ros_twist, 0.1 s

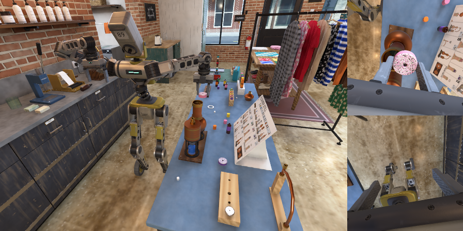R 314 -134 436, 0 0 -100, 0 -100 0, 110. L 189 477 334, 0 0 -100, 8 100 0, 49. Base. Camera 1149 541 751, -83 -22 -51, -23 97 -4

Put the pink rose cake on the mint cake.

right_twist: {linear: {x: 0.000, y: 0.000, z: 0.000}, angular: {x: 0.00, y: 0.00, z: 0.00}}
right_gripper: {position: 0.110}
left_twist: {linear: {x: 0.096, y: -0.071, z: -0.016}, angular: {x: -0.01, y: -0.02, z: 0.26}}
left_gripper: {position: 0.045}
cmd_vel: {linear: {x: 0.000, y: 0.000}, angular: {z: 0.00}}
